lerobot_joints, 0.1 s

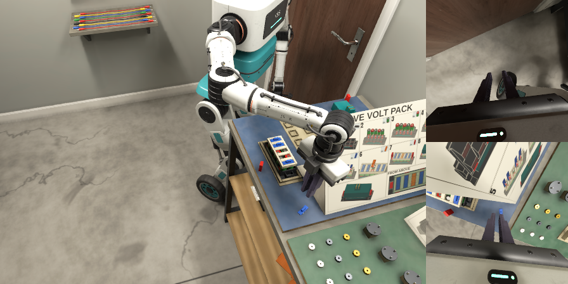R joints 101 61 -100 63 95 -93 -61, 515 -515 960, 0 0 -100, 89 -46 0, 11. L joints -1 37 -75 57 -159 22 -87, 109 331 369, 0 0 -100, 57 -82 0, 30. Torso joints 348. Base. Camera 524 -1048 1672, -36 57 -74, 84 54 0
{"right_j1.pos": 101.4, "right_j2.pos": 61.0, "right_j3.pos": -99.6, "right_j4.pos": 62.8, "right_j5.pos": 94.8, "right_j6.pos": -92.9, "right_j7.pos": -61.0, "right_grip.pos": 8, "left_j1.pos": -0.8, "left_j2.pos": 36.6, "left_j3.pos": -75.4, "left_j4.pos": 57.1, "left_j5.pos": -159.2, "left_j6.pos": 22.5, "left_j7.pos": -86.6, "left_grip.pos": 23, "t1.pos": 347.8, "forward.pos": 0.0, "left.pos": 0.0, "turn_left.pos": 0.0}

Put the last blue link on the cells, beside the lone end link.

{"right_j1.pos": 97.3, "right_j2.pos": 59.1, "right_j3.pos": -99.3, "right_j4.pos": 57.6, "right_j5.pos": 94.9, "right_j6.pos": -89.5, "right_j7.pos": -72.1, "right_grip.pos": 13, "left_j1.pos": -0.8, "left_j2.pos": 36.6, "left_j3.pos": -75.3, "left_j4.pos": 57.1, "left_j5.pos": -159.3, "left_j6.pos": 22.5, "left_j7.pos": -86.6, "left_grip.pos": 23, "t1.pos": 347.9, "forward.pos": 0.0, "left.pos": -0.1, "turn_left.pos": 0.0}
